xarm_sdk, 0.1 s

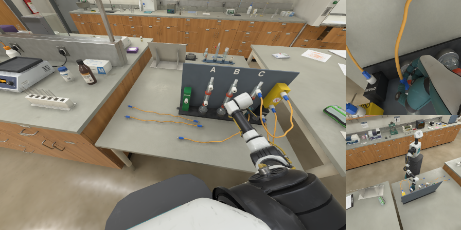R 392 -687 130, 9 -95 -30, 14 31 -94, 2, tips 20 34 106, 19 58 108, 7 45 62, -10 43 56, -22 42 51. Base. Head -19 49. Camera 73 -31 708, 61 -22 -76, -33 -94 0
arm.set_servo_cartesian([392.1, -687.3, 130.3, -107.9, 9.2, -177.6])
arm.set_gripper_position(22)
arm.move_thumb(20.2, 33.7, 105.7)
arm.move_index(19.1, 57.8, 107.9)
arm.move_middle(6.6, 44.6, 62.4)
arm.move_ring(-10.5, 43.1, 55.9)
arm.move_little(-22.0, 41.5, 50.5)
base.move(0.0, 0.0, 0.0)
head.move(-19.3, 48.6)

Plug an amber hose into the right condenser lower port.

arm.set_servo_cartesian([391.4, -687.3, 131.6, -107.5, 9.5, -177.4])
arm.set_gripper_position(0)
arm.move_thumb(18.8, 51.5, 94.8)
arm.move_index(22.6, 36.8, 93.9)
arm.move_middle(6.6, 44.7, 62.3)
arm.move_ring(-10.7, 43.4, 55.8)
arm.move_little(-21.7, 41.5, 50.5)
base.move(0.2, -0.1, 0.0)
